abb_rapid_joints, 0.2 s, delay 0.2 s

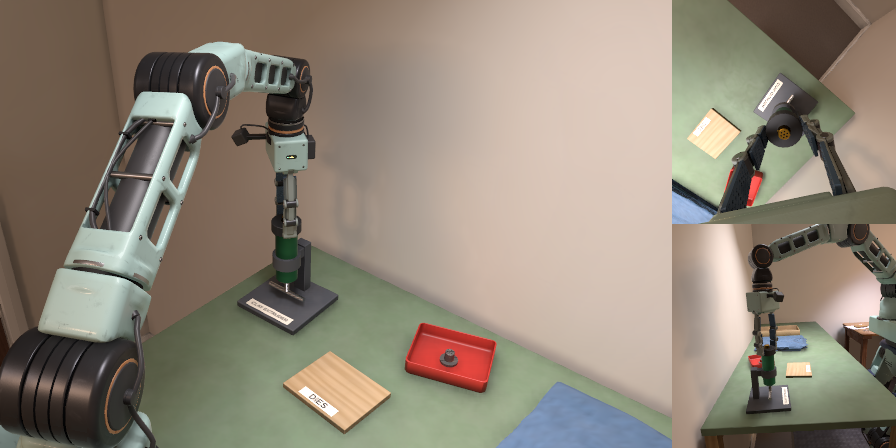R joints -27 52 -7 59 6 70 57, 617 259 1008, 0 0 -100, 59 81 0, 57. Torso joints 407. Base. Camera -191 -488 1668, 68 52 -52, 63 -78 3
MoveAbsJ [-27.2,51.7,-7.2,58.9,6.3,69.9,56.6], vmax, fine, tool0;
g_MoveTo 56.6;
Set_torso [406.5];
Set_base [0.0,0.0,0.0];

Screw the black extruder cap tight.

MoveAbsJ [-32.1,52.8,-17.1,58.4,14.0,70.9,102.2], vmax, fine, tool0;
g_MoveTo 47.5;
Set_base [0.1,0.0,0.0];
